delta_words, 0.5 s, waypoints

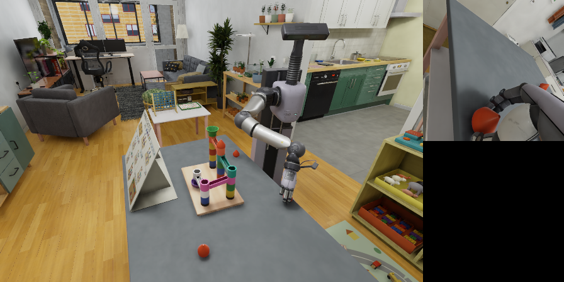R 313 616 612, 0 100 -1, -47 0 -88, 34, tips 13 12 104, 20 60 106, 5 59 106, -8 34 55. Base. Camera 636, 0 49 87, 100 0 0

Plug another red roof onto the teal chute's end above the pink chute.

R left 6 up 27 close 18t501521496i499491498m500489497r500500496 B500500500
